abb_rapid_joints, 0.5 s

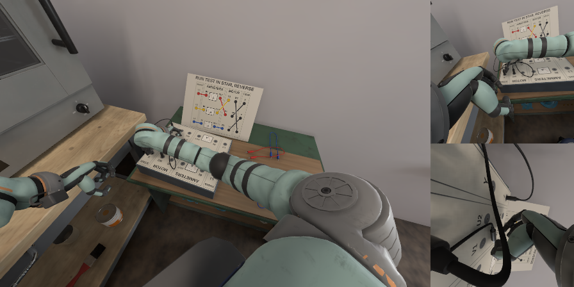R joints 56 13 -31 65 27 -134 80, 594 -231 102, -28 -67 -69, 93 -38 -1, 12, tips 14 22 91, 14 56 91, 6 37 62. L joints 46 42 -29 126 85 -91 79, 430 48 225, -20 -43 -88, -91 42 0, 11, tips 14 -22 90, 14 -57 92, 6 -36 62. Torso joints 217. Base. Head -36 41. Camera 143 -49 613, 50 -44 -75, -57 -81 9
T_ROB_R: MoveAbsJ [56.0,13.0,-31.3,64.8,27.4,-133.8,80.2], vmax, fine, tool0;
T_ROB_R: g_MoveTo 11.7;
T_ROB_R: Set_thumb [14.1,22.4,90.7];
T_ROB_R: Set_index [14.5,56.4,91.4];
T_ROB_R: Set_middle [5.6,36.9,61.9];
T_ROB_L: MoveAbsJ [45.6,42.1,-29.2,126.5,84.7,-90.7,79.1], vmax, fine, tool0;
T_ROB_L: g_MoveTo 11.4;
T_ROB_L: Set_thumb [14.1,-22.5,90.3];
T_ROB_L: Set_index [14.3,-56.5,91.5];
T_ROB_L: Set_middle [5.5,-36.5,62.5];
Set_torso [217.5];
Set_base [0.0,0.0,0.0];
Set_head [-35.5,41.2];

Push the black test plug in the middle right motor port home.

T_ROB_R: MoveAbsJ [55.4,13.3,-33.5,62.6,26.2,-129.4,80.3], vmax, fine, tool0;
T_ROB_R: g_MoveTo 10.6;
T_ROB_R: Set_thumb [14.5,23.7,90.3];
T_ROB_R: Set_index [14.4,55.0,91.3];
T_ROB_R: Set_middle [5.7,37.3,62.0];
T_ROB_L: MoveAbsJ [45.6,42.0,-29.2,126.3,84.8,-90.7,79.0], vmax, fine, tool0;
T_ROB_L: g_MoveTo 11.3;
T_ROB_L: Set_thumb [14.5,-22.1,90.0];
T_ROB_L: Set_index [13.9,-56.4,91.5];
T_ROB_L: Set_middle [5.5,-36.5,62.6];
Set_head [-35.5,41.1];
